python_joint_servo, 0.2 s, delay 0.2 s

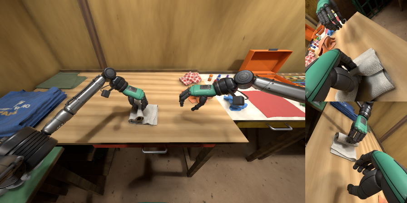R joints 100 68 -96 104 125 -44 -50, 516 -169 922, 9 23 -97, 36 90 24, 40, tips 15 20 124, 21 74 125, 4 75 125, -12 75 122, -28 77 109. L joints 63 28 -44 80 89 -84 -57, 546 70 873, -1 -9 -100, 5 99 -9, 5, tips 15 -39 123, 17 -60 126, 3 -59 125, -13 -54 122, -27 -55 109. Torso joints 206. Base. Head 0 32. Camera 165 0 1262, 75 0 -66, 0 -100 0
right.servo_j([1.754, 1.192, -1.684, 1.824, 2.188, -0.770, -0.868])
right.gripper.move(0.040)
right.move_thumb(0.015, 0.020, 0.124)
right.move_index(0.021, 0.074, 0.125)
right.move_middle(0.004, 0.075, 0.125)
right.move_ring(-0.012, 0.075, 0.122)
right.move_little(-0.028, 0.077, 0.109)
left.servo_j([1.108, 0.497, -0.763, 1.392, 1.551, -1.470, -0.997])
left.gripper.move(0.005)
left.move_thumb(0.015, -0.039, 0.123)
left.move_index(0.017, -0.060, 0.126)
left.move_middle(0.003, -0.059, 0.125)
left.move_ring(-0.013, -0.054, 0.122)
left.move_little(-0.027, -0.055, 0.109)
torso.move(0.206)
base.move(0.000, 0.000, 0.000)
head.move(0.001, 0.551)

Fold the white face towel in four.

right.move_thumb(0.015, 0.019, 0.124)
left.servo_j([1.093, 0.486, -0.769, 1.384, 1.543, -1.452, -1.006])
left.gripper.move(0.000)
left.move_thumb(0.019, -0.069, 0.108)
left.move_index(0.020, -0.040, 0.117)
left.move_middle(0.004, -0.049, 0.121)
left.move_ring(-0.013, -0.053, 0.121)
head.move(0.000, 0.553)
